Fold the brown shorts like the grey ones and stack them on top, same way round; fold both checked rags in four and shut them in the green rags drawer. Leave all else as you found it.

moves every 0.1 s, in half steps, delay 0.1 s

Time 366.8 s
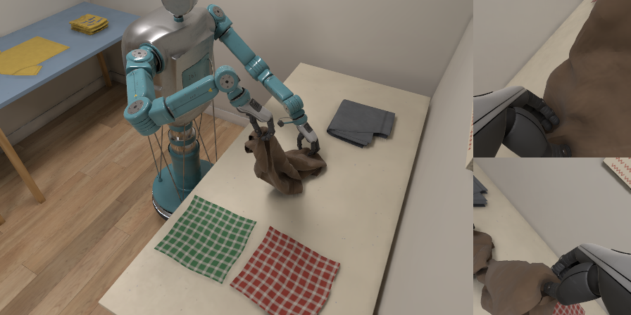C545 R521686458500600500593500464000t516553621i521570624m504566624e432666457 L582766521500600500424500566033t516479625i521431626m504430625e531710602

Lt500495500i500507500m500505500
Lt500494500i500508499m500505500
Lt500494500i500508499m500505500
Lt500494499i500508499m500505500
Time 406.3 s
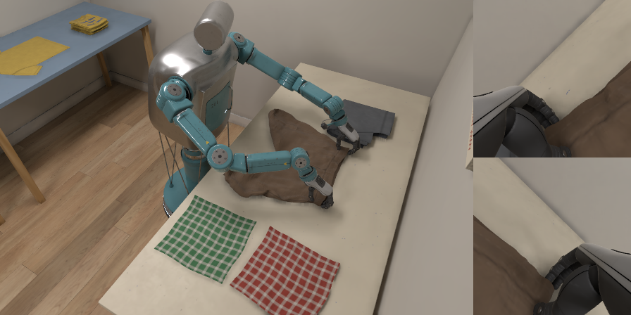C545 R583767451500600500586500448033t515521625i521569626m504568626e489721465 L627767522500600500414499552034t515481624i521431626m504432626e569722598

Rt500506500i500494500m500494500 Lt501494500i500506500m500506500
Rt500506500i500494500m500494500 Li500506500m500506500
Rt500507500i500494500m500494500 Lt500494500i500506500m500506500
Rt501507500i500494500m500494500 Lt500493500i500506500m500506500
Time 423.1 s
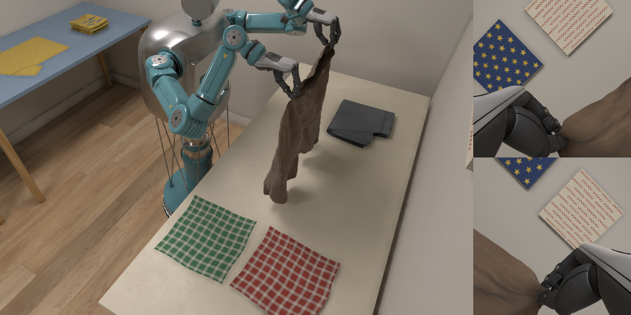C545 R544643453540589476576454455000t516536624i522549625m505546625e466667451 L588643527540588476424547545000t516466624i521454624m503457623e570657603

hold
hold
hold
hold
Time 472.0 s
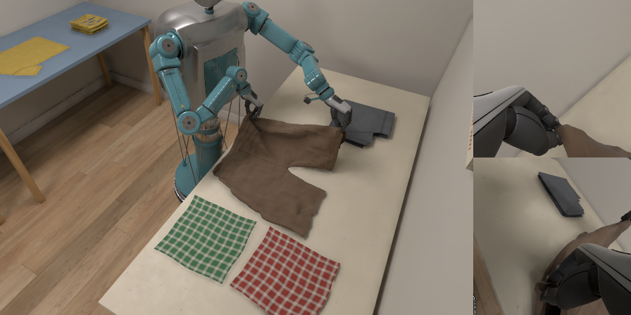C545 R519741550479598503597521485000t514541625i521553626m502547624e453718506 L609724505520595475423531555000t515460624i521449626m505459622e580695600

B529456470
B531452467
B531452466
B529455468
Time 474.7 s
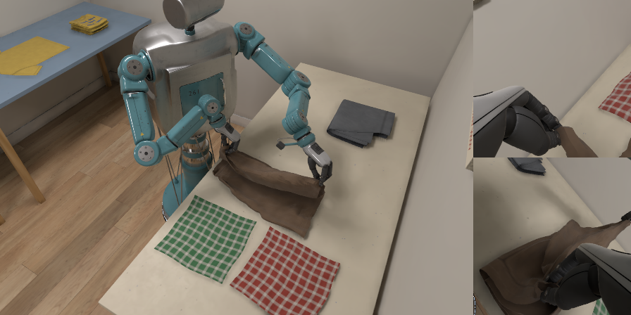C545 R495741499480598506593521468000t514541625i521553626m502547624e424718470 L575724439515595471434532568000t514460624i521449626m505459622e565695542

R485512491 L481522478495510496500
R483512490 L480524476494512495500
R482512492501502503500 L480526476493512497500
R482514492 L480526477495510497500
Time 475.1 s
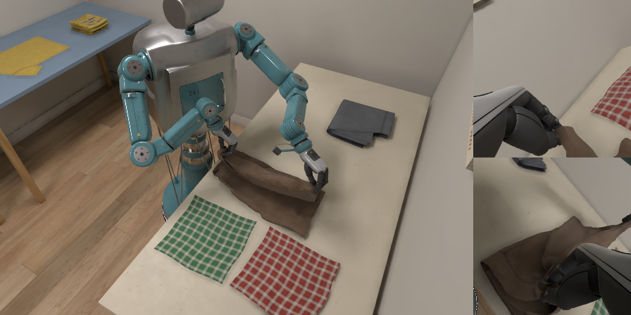C545 R491743498479598507592522468000t514541625i521553626m502547624e419719470 L571729435516593468440535572000t514460624i521449626m505459622e562697540

R483514490 L481526478495510496500
R483514490 L482526476494510495500
R485514491501500503500 L483528479495510497500
R486518491 L485530480496510498500
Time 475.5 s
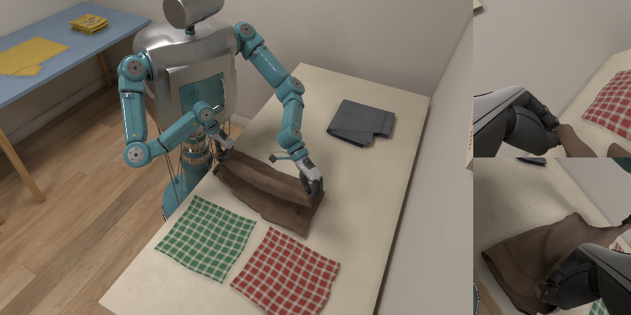C545 R487747495478597507592523468000t514541625i521553626m502547624e413719470 L567735429516591462447540575000t514460624i521449626m505459622e558700538

R486518491 L487532481496508498500
R486520491 L487532481495508497500
R488520492 L487532481495508497500
R488520492 L489534482496508498500
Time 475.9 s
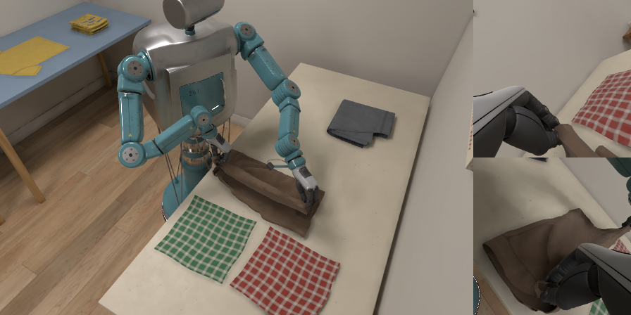C545 R485751493477597508592524468000t514541625i521553626m502547624e408719470 L564742424515590458453543577000t514460624i521449626m505459622e553702536

R488520492 L488534483496508498500
R490520493 L488534483497506497500
R491520496 L490534484499506497500
R491520496 L490534484498504499500
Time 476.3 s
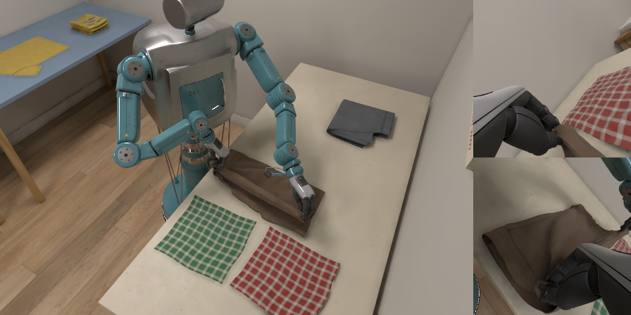C545 R483755492477597508591524468000t514541625i521553626m502547624e404720470 L561749421514589456458546578000t514460624i521449626m505459622e547703532

R493520497 L491534485498504499500
R493520497 L491534485498504499500
R493518497 L494528484496504498500
R493516497 L499514484496502498500
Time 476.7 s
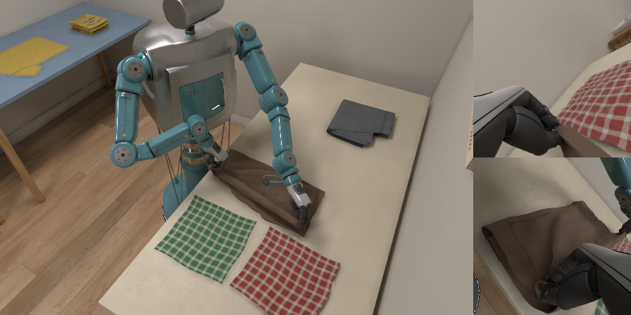C545 R481759491477597508592524468000t514541625i521553626m502547624e402720471 L560756418513588455460546579000t514460624i521449626m505459622e540703528

R496512500 L494518495500502500500
R497506501 L491518505
hold
L502502501
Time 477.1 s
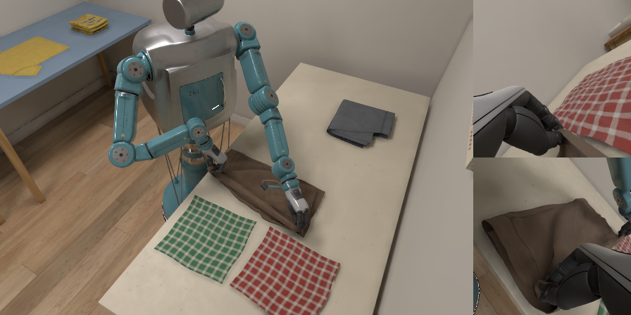C545 R480761490477597508592524468000t514541625i521553626m502547624e401720471 L558760416512588454462547579000t514460624i521449626m505459622e531700523

hold
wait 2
Lt504472487m500504497
Rt503521491i499486494m502498498 Lt503482492i499512494m500496500
Rt502498498i500505499m502514501 Lt501502499i500495499m499482503
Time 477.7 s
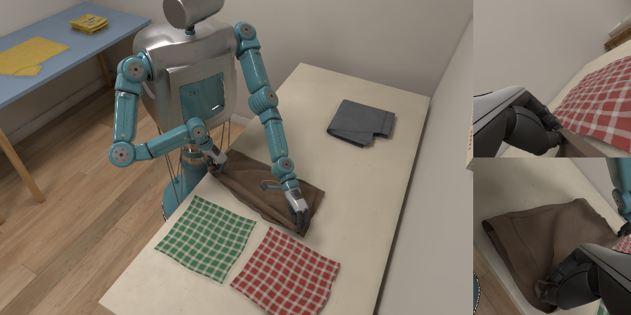C545 R481761490477597508592524468000t514541625i521553626m502547624e401720471 L558760416512588454462547579000t514460624i521449626m505459622e530700522

Rt501481500i500516500m501521501 Lt501515501i499484501m500475503
Rt500478500i499519499m501523501 Lt500519501i499483500m499479503
Rt500480500i499517499 Lt500518501i499484500m500486501
Rt500492500i500508499m500507500 Lt500507500i500493499m500493500
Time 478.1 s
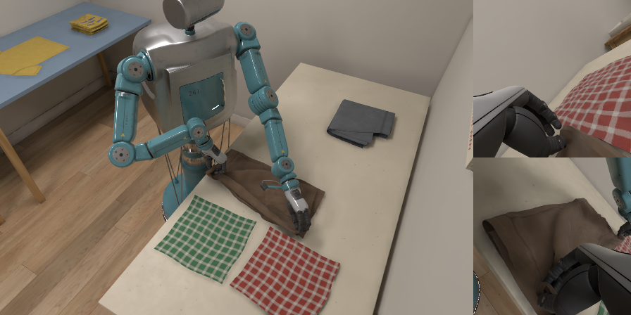C545 R480761490477597508591524468029t515525624i521569626m504569625e401720471 L558760416513588454462547579024t515473624i521434626m504435625e531700522

Rt500499500i500502500 Li500498500m500496500
Ri500499500 Lt500499500i500501500
hold
hold
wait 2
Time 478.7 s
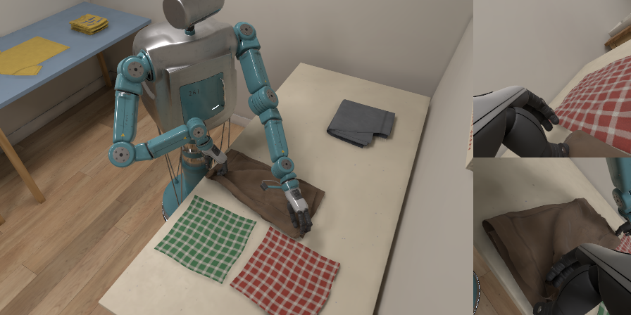C545 R480761490477597508591524468037t515521624i521573625m504573625e401720471 L558760416513588454462547579032t515477624i521430625m504430625e531700522

hold
hold
R501500503
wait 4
R500486496500502500500 L502484496e524506511
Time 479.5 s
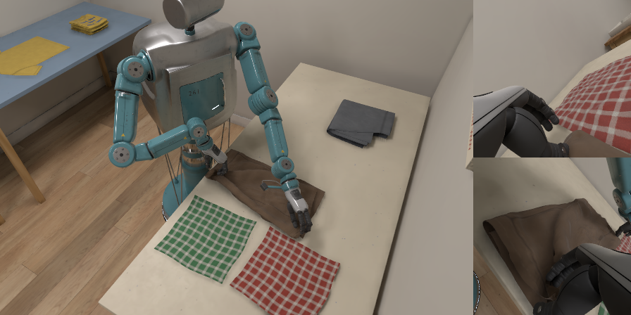C545 R481761491477597508591524468037t515521624i521573625m504573625e401720472 L558760416513588454462547579032t515477624i521430625m504430625e530700522

R502468492 L502468496502500501500e554512525
R504450486500504500500 L499454506505500503500
R506442483500506500500 L496446518507500503500
R506442477500506500500 L497444530509500504500
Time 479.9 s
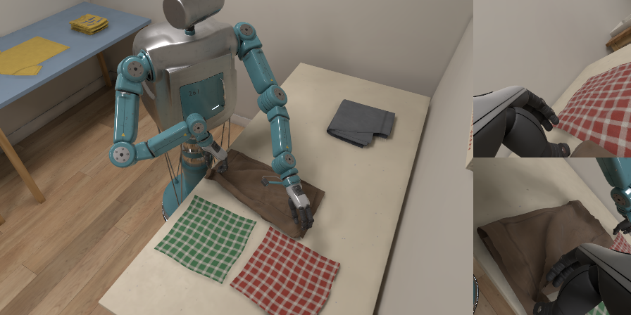C545 R481752488477597509591524465037t515521624i521573625m504573625e403718469 L558751418512589457461544581032t515477624i521430625m504430625e544702529

R506448472500506500500m500499500 L498446539513498506500
R507456466500506500500 L500452548514494509500
R508464464500506500500 L503456556514494509500
R509466462498508499500 L505460562515494507500
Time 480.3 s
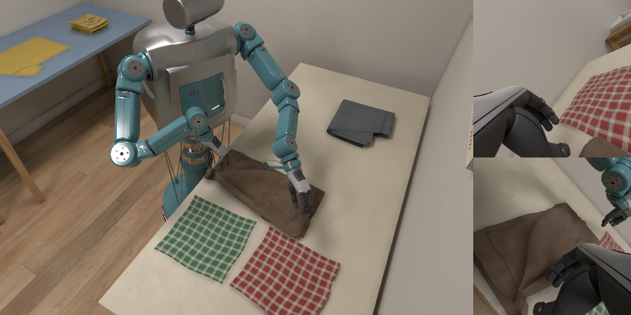C545 R482743482478597510589524462037t515521624i521573625m504572625e406715466 L558742427509593464457536583032t515477624i521430625m504430625e554701535

R510466460499508497500 L506460562515494507500
R510466460500506500500 L506460562516494508500
R509466462500506500500 L505458562516494508500
R509466462498508499500 L505458562515494507500
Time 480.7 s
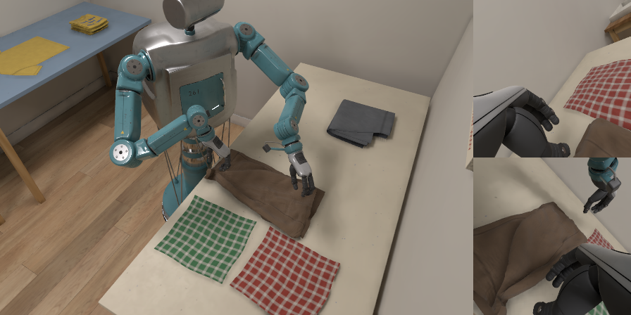C545 R485735474479597510587523457036t515521624i521573625m504572625e408711462 L559734441506597475452524584032t515477624i521430625m504430625e564699543

R507468461498508499500 L506460562515494507500
R510466460500506500500 L507460561516494508500
R510466460500506500500 L507460561516494508500
R510466460498506499500 L505458560515494507500
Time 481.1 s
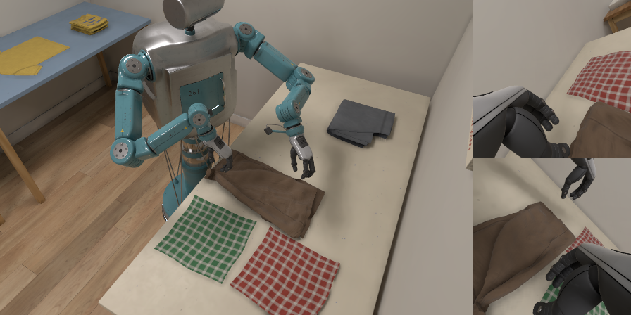C545 R487727465480597511585523452036t515521624i521573625m504572625e411706458 L560725457501599488447511584032t515477624i521430625m504430625e572694551

R509466462499508497500 L507458561515492507500
R509466462499508497500 L507458561514492509500
R510468460500506500500 L507460561515492509500e523470522
R510468460500506500500 L507460561516492508500e523462522
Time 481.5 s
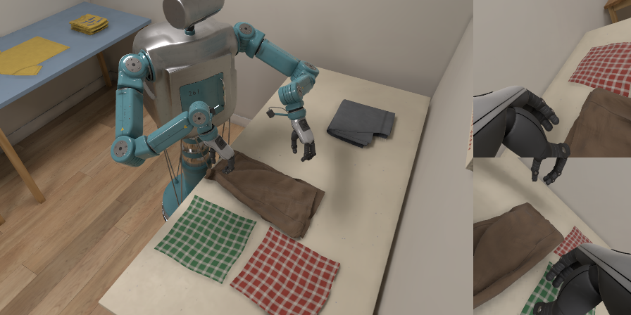C545 R489720456482598512582522448036t515521624i521573625m504572625e413701456 L561717471496600499443499582032t515477624i521430625m504430625e577689557

R509466462498506499500e506462483 L508460559515494507500e521464521
R509466462498508499500e501454478 L505460560515494507500
R509468462498508499500e504462482 L505462560515494507500
R506474468 L507468547513494506500
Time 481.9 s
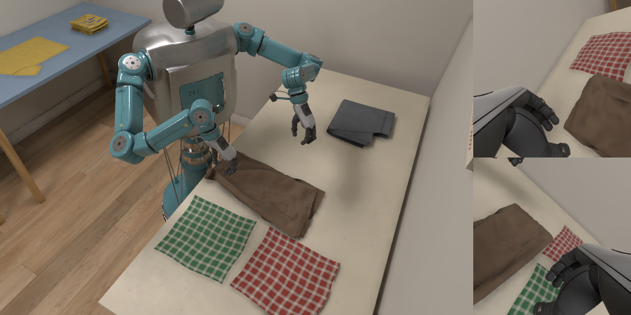C545 R491713448483598512579521443036t515521624i521573625m504572625e415693452 L562709485492599509440488579032t515477624i521430625m504430625e581683562

R504480478500504500500 L505478533511496505500
R503490488 L501488518
R502496496
hold
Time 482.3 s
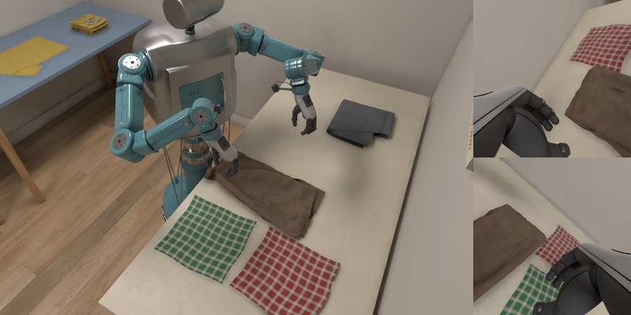C545 R491710445483598513578521442036t515521624i521573625m504572625e416691451 L562706490489598514439483577032t515477624i521430625m504430625e582681563

L501500498
B500500501
B499497506
B499490517
B499482529
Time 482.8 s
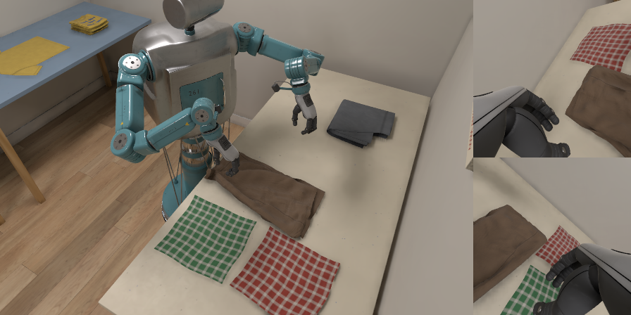C545 R492710446483598512579521443036t515521624i521573625m504572625e416691451 L563706491489598514438483576032t515477624i521430625m504430625e581681564

B499475540
B499469550
B500463559
B500459566
